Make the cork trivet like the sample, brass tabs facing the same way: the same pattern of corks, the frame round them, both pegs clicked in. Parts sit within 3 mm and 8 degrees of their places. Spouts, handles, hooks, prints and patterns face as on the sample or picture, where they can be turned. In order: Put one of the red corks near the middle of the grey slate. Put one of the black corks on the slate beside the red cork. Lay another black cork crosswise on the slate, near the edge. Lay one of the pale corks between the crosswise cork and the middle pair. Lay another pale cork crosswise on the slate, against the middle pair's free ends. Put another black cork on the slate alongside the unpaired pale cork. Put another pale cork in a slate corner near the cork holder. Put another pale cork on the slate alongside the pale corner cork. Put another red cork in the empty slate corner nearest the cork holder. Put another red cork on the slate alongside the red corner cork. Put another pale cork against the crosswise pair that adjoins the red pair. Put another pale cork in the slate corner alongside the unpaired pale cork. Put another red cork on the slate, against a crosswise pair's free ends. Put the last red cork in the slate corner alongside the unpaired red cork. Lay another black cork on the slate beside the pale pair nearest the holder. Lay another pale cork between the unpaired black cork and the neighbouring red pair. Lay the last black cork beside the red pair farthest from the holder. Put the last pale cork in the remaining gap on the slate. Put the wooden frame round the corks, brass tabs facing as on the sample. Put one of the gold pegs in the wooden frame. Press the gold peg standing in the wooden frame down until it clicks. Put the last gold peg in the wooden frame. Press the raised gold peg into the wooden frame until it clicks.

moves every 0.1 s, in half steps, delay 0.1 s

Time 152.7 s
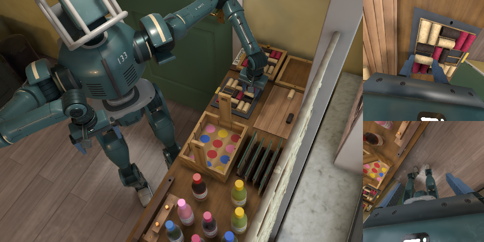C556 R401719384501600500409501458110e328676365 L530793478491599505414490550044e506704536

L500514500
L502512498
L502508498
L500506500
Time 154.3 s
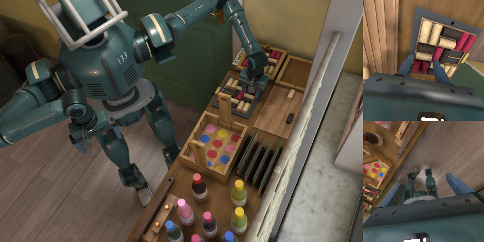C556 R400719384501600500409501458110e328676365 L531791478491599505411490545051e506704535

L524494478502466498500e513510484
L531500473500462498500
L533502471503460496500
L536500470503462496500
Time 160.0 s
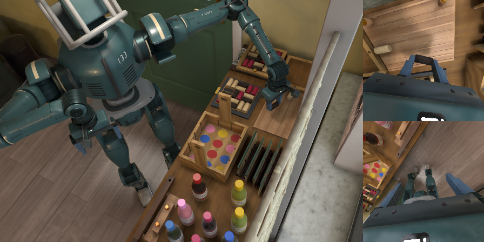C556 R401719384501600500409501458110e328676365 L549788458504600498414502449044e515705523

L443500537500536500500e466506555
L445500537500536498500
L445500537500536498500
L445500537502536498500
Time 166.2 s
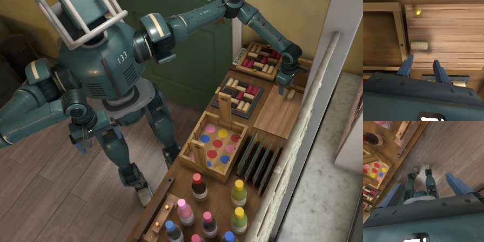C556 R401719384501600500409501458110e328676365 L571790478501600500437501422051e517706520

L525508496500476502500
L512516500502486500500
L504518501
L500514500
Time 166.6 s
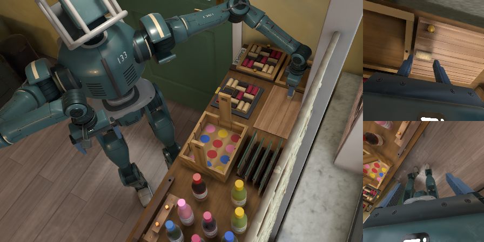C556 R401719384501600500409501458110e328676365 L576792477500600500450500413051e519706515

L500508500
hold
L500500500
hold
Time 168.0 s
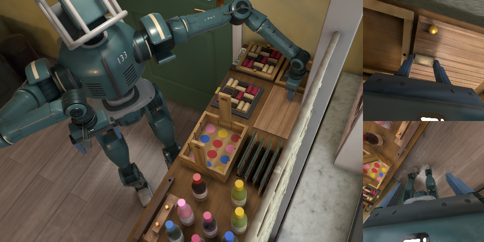C556 R401719384501600500409501458110e328676365 L576798477500600500451500413051e521706512

L500500500500500500489
hold
hold
hold
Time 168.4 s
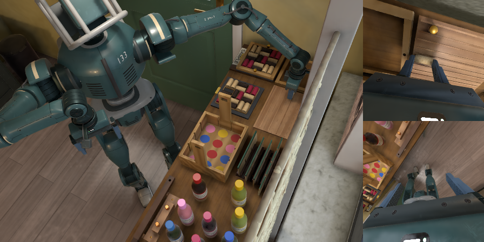C556 R401719384501600500409501458110e328676365 L576798477500600500451500413044e521706512

hold
L498496500500500500493
L498488500500500500504
L500474500
L500462500500502500500
L492462501498510500500
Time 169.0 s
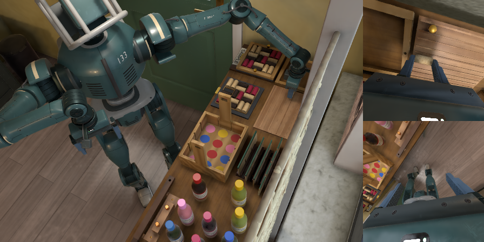C556 R401719384501600500409501458110e328676365 L576794477500600500451500413044e519706515

L483468503498518500500
L471480505500526500500
L458492509500534500500
L447498513498538500500
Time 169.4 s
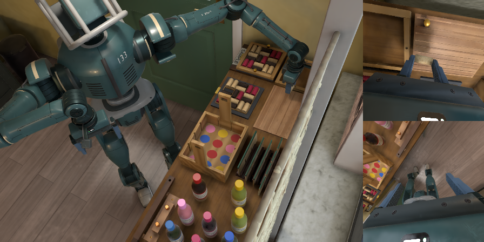C556 R401719384501600500409501458110e328676365 L572788478501600500440500420044e516706521

L441500514498536500500
L439500514500536500500
L441500512500538498500
L441502512500538498500
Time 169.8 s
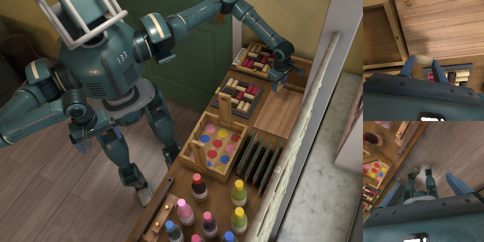C556 R401719384501600500409501458110e328676365 L558787481503600499418501443044e508706534

L439500514500536500500
L439500514500536500500
L441500514500536498500
L441500512500536498500
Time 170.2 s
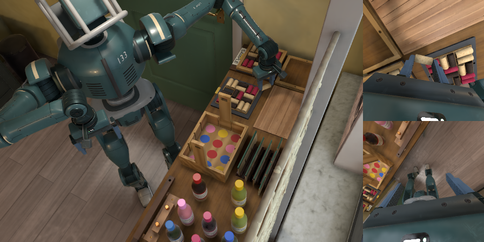C556 R401719384501600500409501458110e328676365 L544787483504600498405504468044e500704542

L441500512500536500500e466494531
L441500514500536500500e464496530
L439500514500538498500
L439500514500538498500
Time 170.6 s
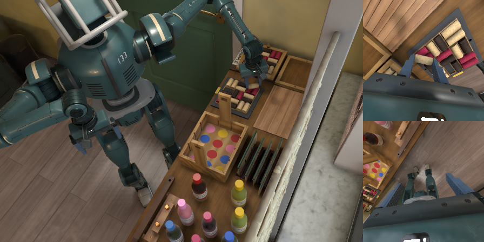C556 R401719384501600500409501458110e328676365 L533787485506600497400505492044e494703547

L441500514502536498500
L441500514502536498500
L441500512500536498500e466484519
L445500511500536498500e469488515
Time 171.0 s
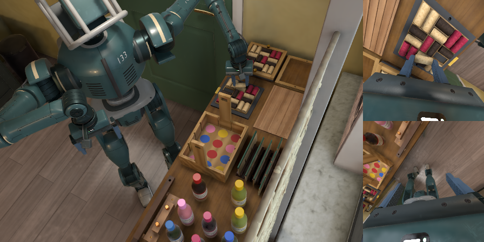C556 R401719384501600500409501458110e328676365 L518787488507600496403508524044e485698552

L454500510502536498500e476486512
L466504508502530498500
L479508504500522498500
L491512503500512500500
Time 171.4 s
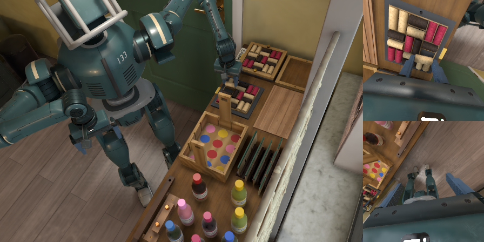C556 R400719384501600500409501458110e328676365 L509788490509599495412510547044e481695554

L498516502
L500512500
L500506500
L500502500500500498500
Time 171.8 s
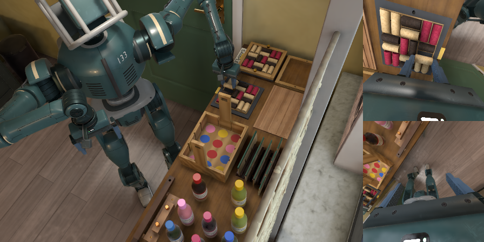C556 R401719384501600500409501458110e328676365 L508791490508600495414510550044e482696553

hold
hold
hold
hold
L500512500
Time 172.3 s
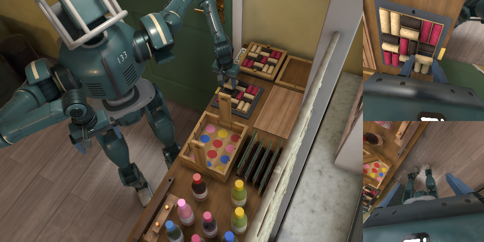C556 R401719384501600500409501458110e328676365 L508791490509599495414510550044e482696553

L500524502
L500526502e509512497
L500520500e507514497
L500514500
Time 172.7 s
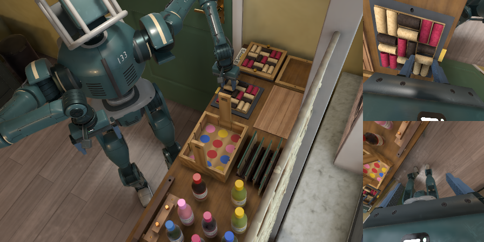C556 R401719384501600500409501458110e328676365 L508795490509599495414510550044e484698553

L498510502
L498508502
L500506500
L500506500
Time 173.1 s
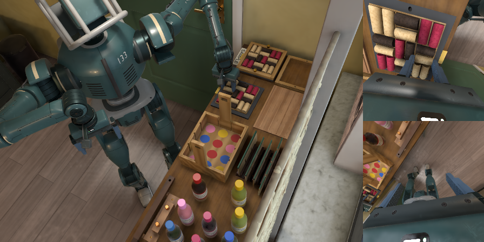C556 R400719384501600500409501458110e328676365 L508797490509599495414511550044e485699552

L502506500500500500510
L502506500500500500507
hold
L504506499
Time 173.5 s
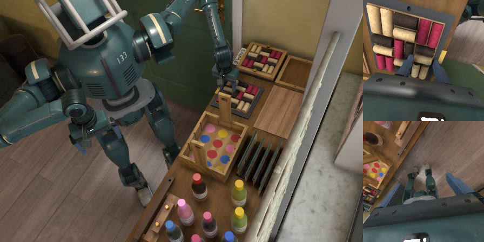C556 R400719384501600500409501458110e328676365 L507797491509599495414510550051e485699552

L504504499
L504500499
L504492499
L506476499500496500500
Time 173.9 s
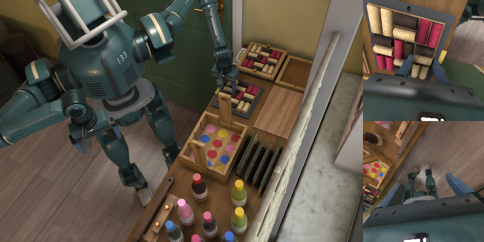C556 R400719384501600500409501458110e328676365 L507797490509599495414510550051e485699552

L506462499500492500473e483490507
L519460497498482502500e482496509
L535468496498470502500e493506505
L551484497498464502500
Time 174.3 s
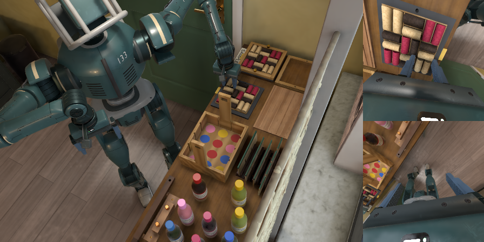C556 R400719384501600500409501458110e328676365 L510790490509599495411510544038e482697554

L563494497498462500500
L568498495500462500500
L568500495500462502500e531520483
L570502494498462502500e532520481
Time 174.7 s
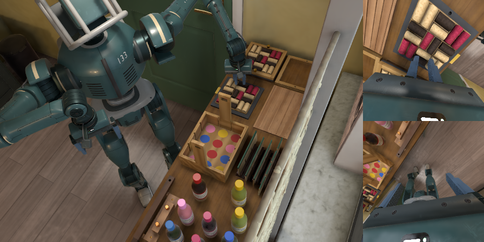C556 R401719384501600500409501458110e328676365 L523788490509600496402509517024e486699552

L570500496498460500500e532518479
L570500496500462500500e532514477
L570500496500462502500
L570500496498462502500
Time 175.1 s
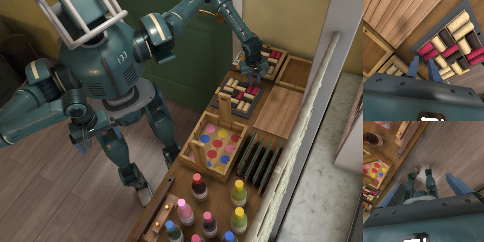C556 R401719384501600500409501458110e328676365 L538788489508600498401508487024e494704547

L570500496498462502500
L568500495500462502500
L568500495500462502500
L568500495500462502500
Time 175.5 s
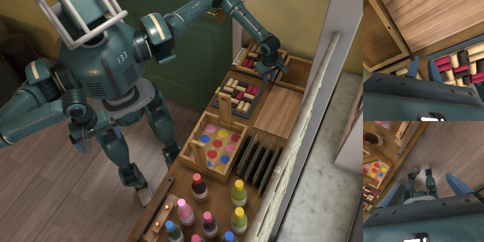C556 R400719384501600500409501458110e328676365 L554788489506600498409504459024e502705540

L569500498500462500500
L570500496500462500500
L568500495500462502500
L562504496499462504500
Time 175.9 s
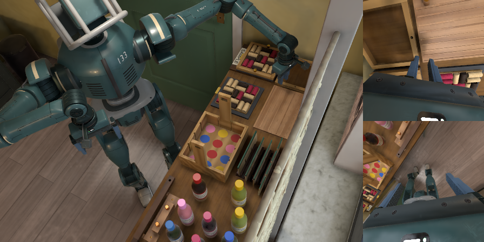C556 R401719384501600500409501458110e328676365 L569788488504600499425502434024e511706530

L555510497500464502500
L541520499502470502500
L527530499502476500500
L514530500500486500500
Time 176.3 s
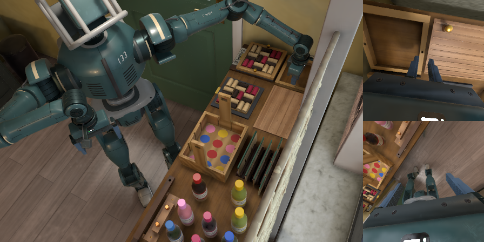C556 R401719384501600500409501458110e328676365 L581790488500600500445500416024e518706517

L504526501
L500516500
L500508500
hold
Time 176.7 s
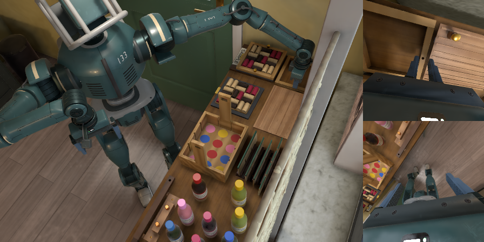C556 R401719384501600500409501458110e328676365 L583796487499600500451499413024e521707511

hold
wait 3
L498504502
L498510502
L498514502
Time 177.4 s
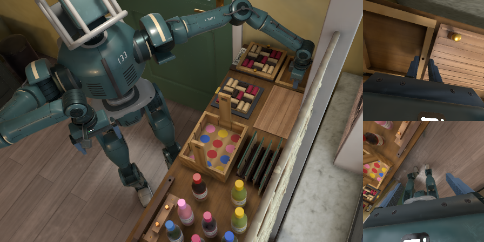C556 R401719384501600500409501458110e328676365 L582797488500600500450500413024e521707511

L498516500
L500514500
L500510500
L500506500
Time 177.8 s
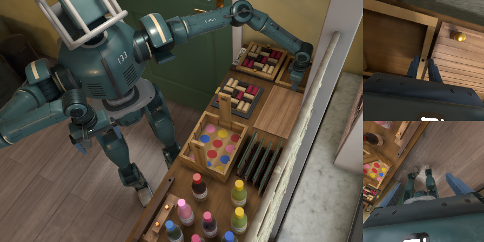C556 R401719384501600500409501458110e328676365 L582800488500600500450500413024e521708509

L500504500
hold
hold
L500500500500500498483
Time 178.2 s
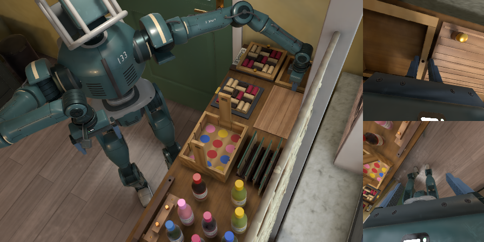C556 R401719384501600500409501458110e328676365 L582801488500600500451500413024e521708509

hold
L500500500500500500500
hold
hold
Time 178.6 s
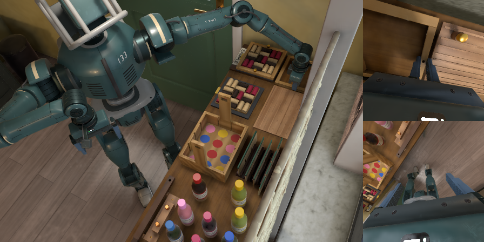C556 R400719384501600500409501458110e328676365 L582801488500600500451500413015e521708509

L500496500
L500488500
L500468500
L500450500
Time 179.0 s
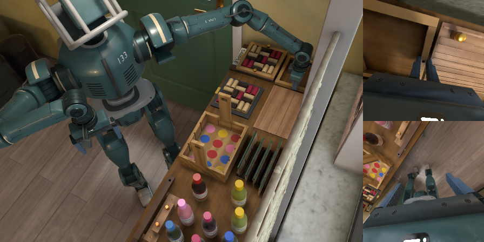C556 R401719384501600500409501458110e328676365 L582799488500600500450500413015e521707510

L498438500
L496434499
L487444496500500502500
L471462491
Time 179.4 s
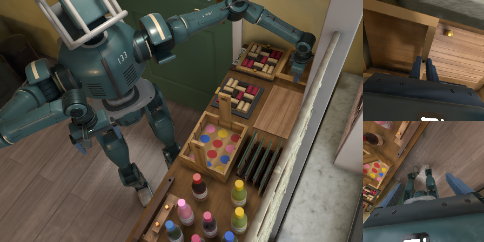C556 R401719384501600500409501458110e328676365 L581784487500600500450500413015e517705519

L452480484
L434492481498500500500
L424498479
L421500476
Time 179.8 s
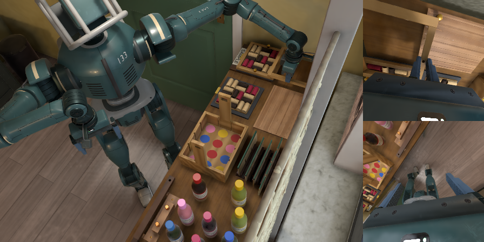C556 R401719384501600500409501458110e328676365 L568781483500600499450499413015e511705529

L419500474
L419502474
L419500474498500502500
L419500476
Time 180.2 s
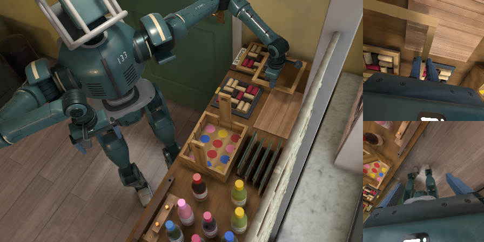C556 R401719384501600500409501458110e328676365 L550781477500600498450498413015e507703535

L421500476498502500500e484498520
L421500474e487502516
L419500474e490498512
L419500476e495498507
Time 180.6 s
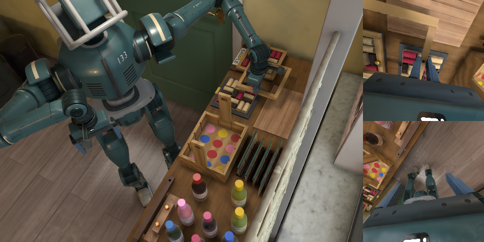C556 R401719384501600500409501458110e328676365 L534781472501600497450498414015e504703538

L423500477498500502500e497502504
L429500478
L444502482
L461506489
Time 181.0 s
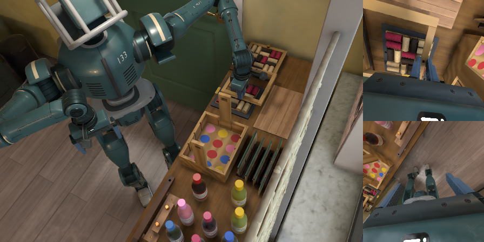C556 R400719384501600500409501458110e328676365 L517782466500600496450496414015e503703539

L481514495
L494522499
L498526500
L500524500
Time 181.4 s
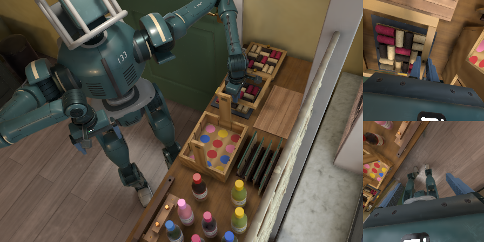C556 R401719384501600500409501458110e328676365 L514785466500600496450496414015e504703537

L502514500
L500506502
hold
hold
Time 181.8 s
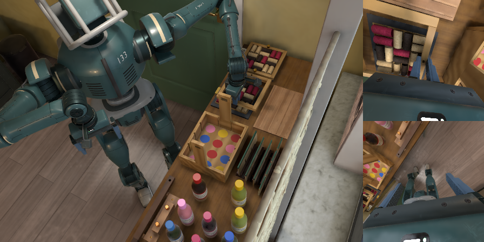C556 R401719384501600500409501458110e328676365 L514788466500600496450496414015e506702536

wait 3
L502498500500500498500
hold
L500500500
hold
hold
L494500499
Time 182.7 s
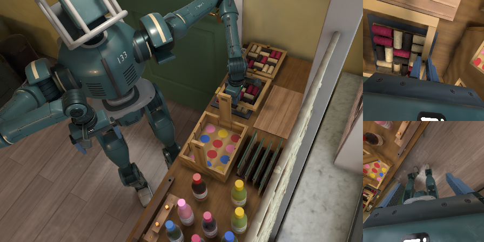C556 R401719384501600500409501458110e328676365 L514788466500600496450496414015e506702536

L488500498
L482500497
L478500498
L476502498498500500500
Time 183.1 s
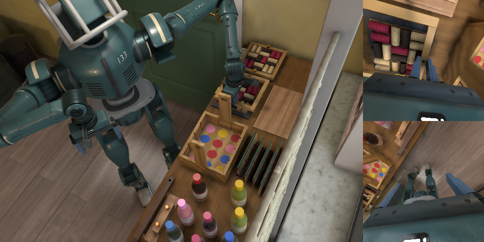C556 R401719384501600500409501458110e328676365 L510788465500600496450496414015e506702536

L478506498
L484508499
L490512500
L496514499e505508497
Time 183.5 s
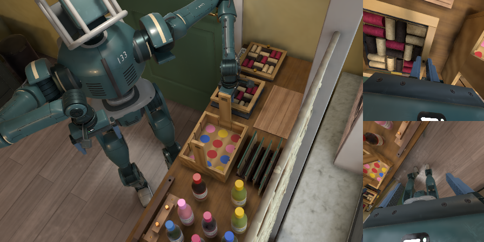C556 R401719384501600500409501458110e328676365 L507790465500600494450495414015e506702535

L500514500
L500512502
L500510502500500498500
L500508500
